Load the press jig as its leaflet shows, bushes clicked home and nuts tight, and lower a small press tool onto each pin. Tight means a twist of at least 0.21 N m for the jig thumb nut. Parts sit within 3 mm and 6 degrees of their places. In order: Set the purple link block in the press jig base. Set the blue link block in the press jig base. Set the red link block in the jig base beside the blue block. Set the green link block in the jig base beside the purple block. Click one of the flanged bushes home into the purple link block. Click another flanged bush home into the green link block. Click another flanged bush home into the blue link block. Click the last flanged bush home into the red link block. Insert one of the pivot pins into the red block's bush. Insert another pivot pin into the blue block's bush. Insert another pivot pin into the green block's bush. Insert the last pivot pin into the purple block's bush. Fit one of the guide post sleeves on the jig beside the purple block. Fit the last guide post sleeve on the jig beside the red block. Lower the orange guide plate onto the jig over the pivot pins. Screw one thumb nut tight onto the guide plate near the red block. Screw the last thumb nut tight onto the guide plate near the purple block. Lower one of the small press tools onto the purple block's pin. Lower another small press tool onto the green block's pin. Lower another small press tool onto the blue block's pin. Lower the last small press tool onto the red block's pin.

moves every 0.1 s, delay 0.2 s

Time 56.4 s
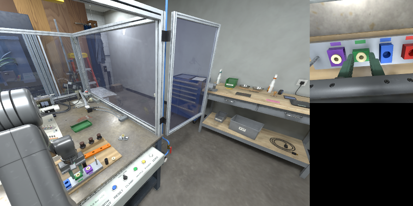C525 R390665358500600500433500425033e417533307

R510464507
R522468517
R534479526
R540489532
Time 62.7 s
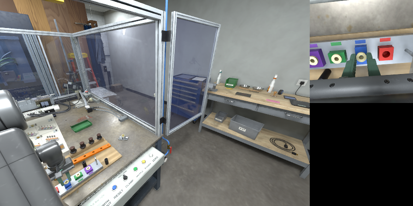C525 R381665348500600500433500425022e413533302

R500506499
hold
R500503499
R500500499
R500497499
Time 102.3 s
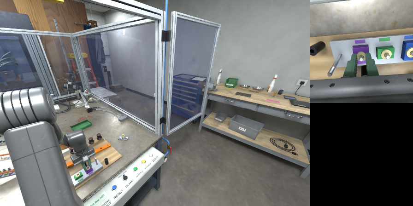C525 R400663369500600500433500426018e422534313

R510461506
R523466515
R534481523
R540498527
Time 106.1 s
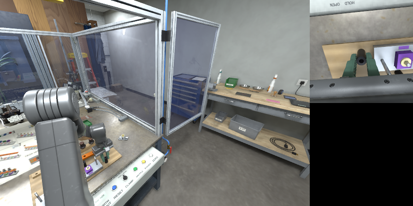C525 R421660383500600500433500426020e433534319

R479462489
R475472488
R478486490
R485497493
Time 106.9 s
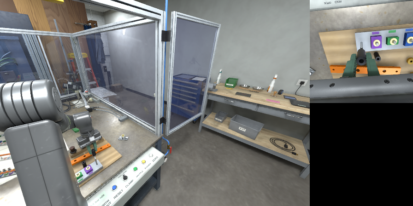C525 R408642378500600500433500426020e433528308

R501504499
R501508499
R500508500
R500506500
R500506499
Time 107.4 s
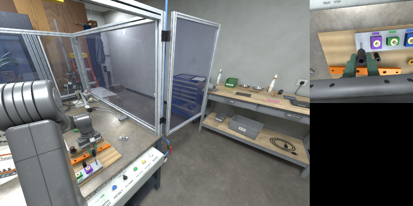C525 R408644378500600500433500426020e432529309

R500508499
R500514499
R501519499
R501522499
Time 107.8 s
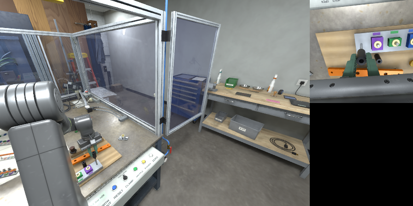C525 R408648378500600500433500426020e430530311

R500522499
R500521499501500500500
R500520499
R500515499
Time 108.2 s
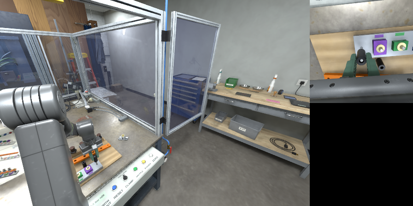C525 R408657378500600500433500426020e427534316

R501509499
R501503499
hold
hold
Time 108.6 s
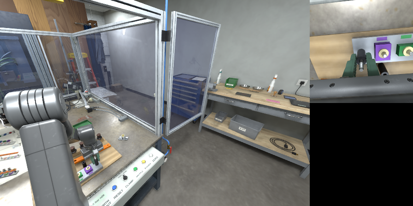C525 R408663378500600500433500426020e426536318

R500500499500500500515
R500500499500500500510
hold
hold
R501495499
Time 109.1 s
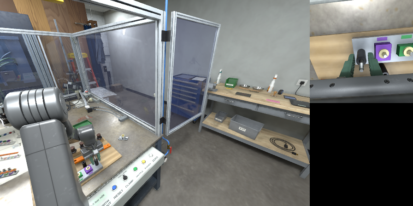C525 R408663378500600500433500426035e426536318

R501488499
R499476499
R496463499
R484464498
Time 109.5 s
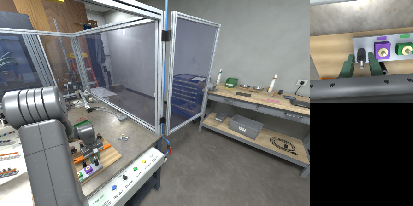C525 R408658378500600500433500426030e428534316

R465480499
R455502499500500500507
R458521499
R472528499
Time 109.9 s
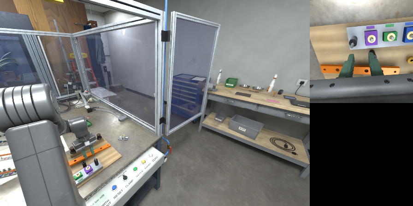C525 R395650378500600501433500426030e424533312

R487524499500500500500
R497514499
R500506499
hold
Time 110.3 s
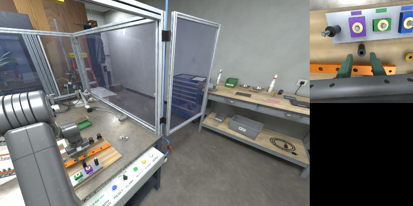C525 R388660378500600500433501426037e417538316

hold
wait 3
R501503499
R501508499
R500513499
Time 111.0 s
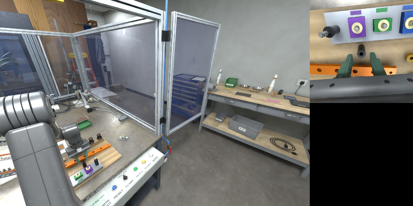C525 R388661378500600501433500426037e417539316

R500514500
R500513499
R501510499
R500505499
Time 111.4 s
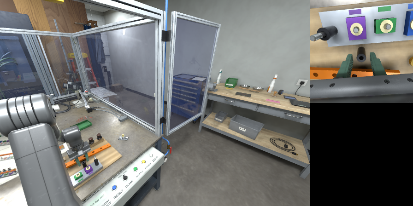C525 R388667378500600500433500426037e415541319

hold
hold
R501499499500500500473
hold
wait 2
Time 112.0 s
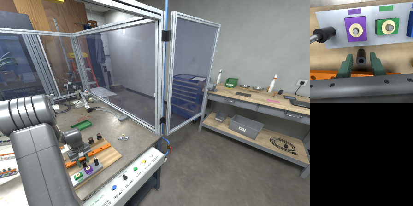C525 R388668378500600500433500426037e414542320

hold
hold
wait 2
R500493500
R499485498
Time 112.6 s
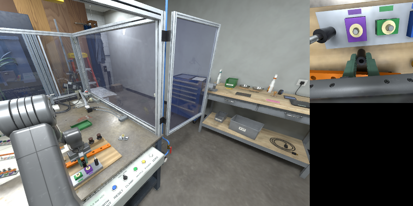C525 R388668378500600500433500426020e414542320

R498473494
R495464487
R490461477
R485464468
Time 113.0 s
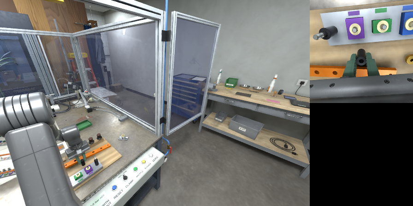C525 R387658375500600501433500426020e418537314

R482470462
R480476458
R479482456
R478486454
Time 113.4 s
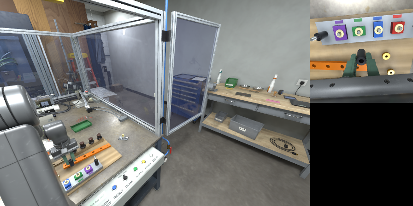C525 R379645360500600501433501426020e421529300

R478490453
R478493454
R479497456
R481500461
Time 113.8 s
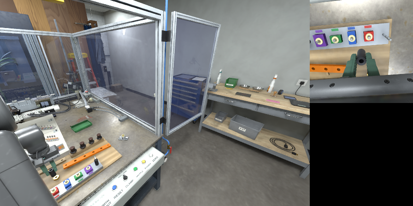C525 R370641341500600501433501426020e421525289

R487503472
R493504483
R497503492
hold
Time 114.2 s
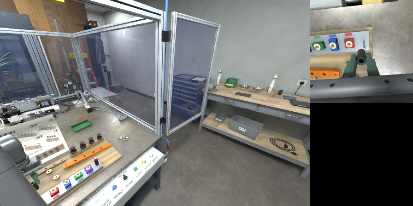C525 R363642329500600501433501426020e420525284

R501499500
hold
hold
hold
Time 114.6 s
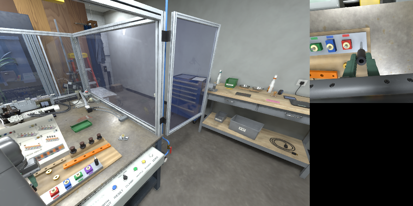C525 R363642328500600500433500426020e420525284

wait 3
R501504500
R501509500
R501509500
R501507500
R501508500
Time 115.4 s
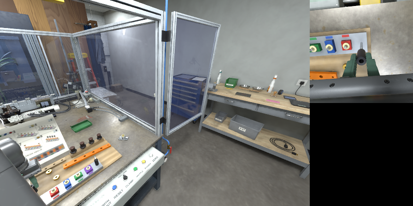C525 R363645328500600500433500426020e418526284

R501510499
R501515499
R501519500
R501521500
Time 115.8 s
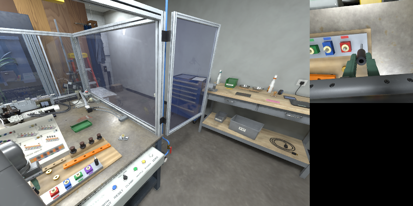C525 R363650328500600500433500426020e415527286

R501521500
R501521500
R501519500
R501514499
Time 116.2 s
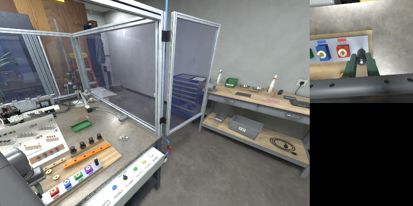C525 R363659328500600500433500426020e410531288

R501508499
R501503500
R501501500
hold
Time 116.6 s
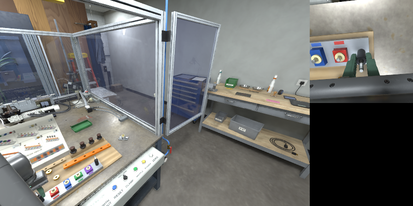C525 R363663328500600500433500426020e407532290

hold
R501501500500500500514
R501501500500500500511
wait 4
R501496499
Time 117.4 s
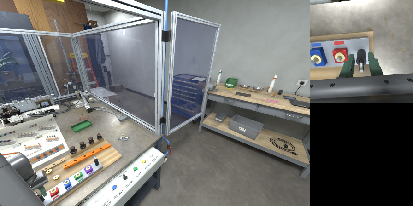C525 R363664328500600500433500426031e407533290

R501489499
R501478500
R501466501500499500500
R505465513500492501500
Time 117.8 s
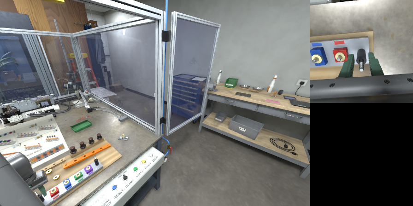C525 R363661328500600500433500426031e410530288

R511474532500481501500
R515486545500474500500
R516494550501471500500
R516498551501470501520
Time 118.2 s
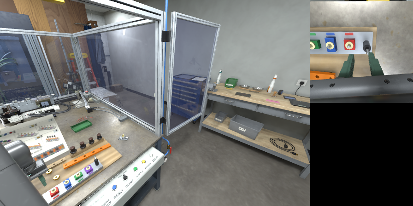C525 R366648337499600500448500415031e417528291

R516500550501469501500
R516502550501469501500
R516504550501470501500
R517506550501470501500
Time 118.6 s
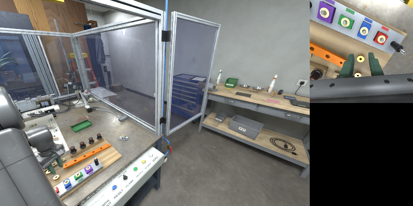C525 R372648359498600500490500400031e417531302

R516508549501470501500
R516512548500470501500
R515516547500471501500
R514521542500474500500
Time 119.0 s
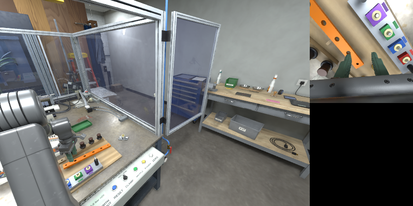C525 R379651380496600499534500406051e417539317

R511526534501478500500
R507527523501484501500
R503521511501492501500
R501512503
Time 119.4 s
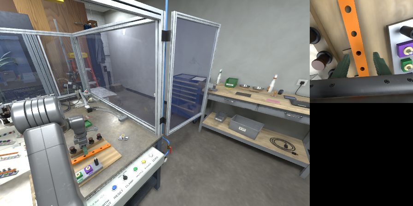C525 R384661397496600497565500424051e415549330

hold
R500500499500500500500
hold
hold
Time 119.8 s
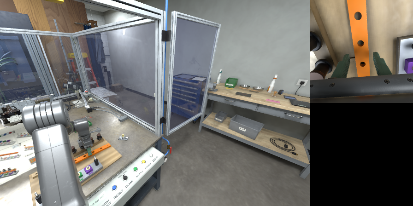C525 R385666399496600497568501427051e414551331

hold
hold
R500499498
hold
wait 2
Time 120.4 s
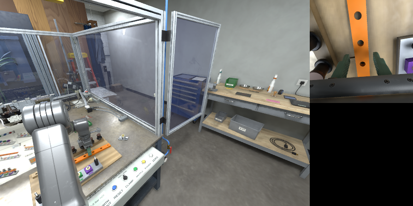C525 R385666399496600497568501427051e414551331

R500502499
R500506498
R500509498
R500511499
R500510499
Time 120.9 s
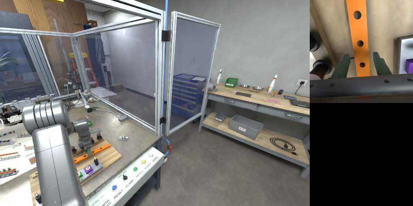C525 R385668398496600497568501427051e414552332

R500507499
R500503499
hold
hold
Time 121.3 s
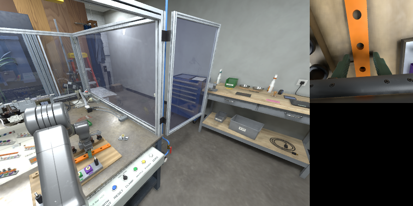C525 R384672398496600497568501427051e413554333

R500499499500500500473
hold
hold
hold
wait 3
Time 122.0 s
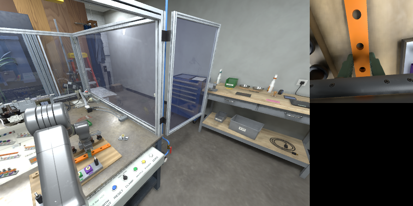C525 R384672399496600497568500427034e413554333

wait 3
R501493499
R501484498
R500470493
R500460486501499500500
R501458475501498499500
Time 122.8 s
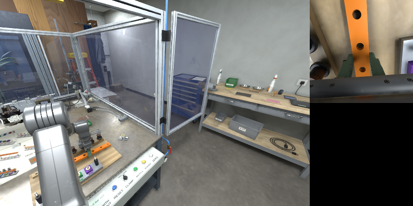C525 R385666397496600497568500427034e414551330

R501462464501498499500
R500470456501498499500
R501477451501497499500
R501484449500497499500
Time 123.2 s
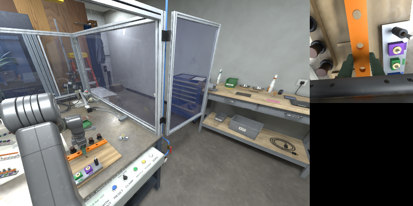C525 R385651384497600499570501429034e419538316

R502488448500497499500
R501494450500497499500
R501498454501498499500
R501502467500498499500
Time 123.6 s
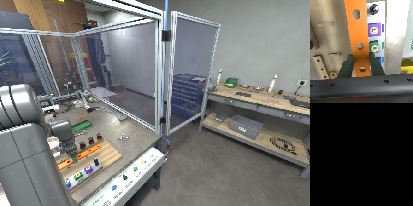C525 R385646363498600499573501432034e423528302

R501503481
R501502492
R501500497500500500500
hold
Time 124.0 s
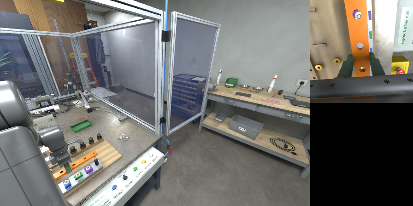C525 R386647353499600499574500433034e424526296

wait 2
R500503499
R500508499
R500508499
R501506500
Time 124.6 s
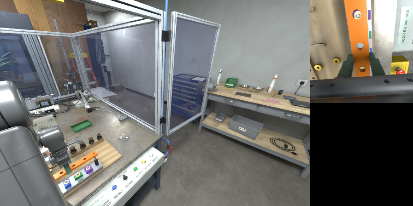C525 R385649353499600500574500433034e423527297

R501508499
R501511499
R501513499
R501513499
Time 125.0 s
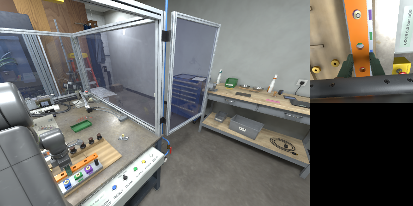C525 R385653353500600500574500433034e421528299

R501510499
R500506499
R500502499
hold
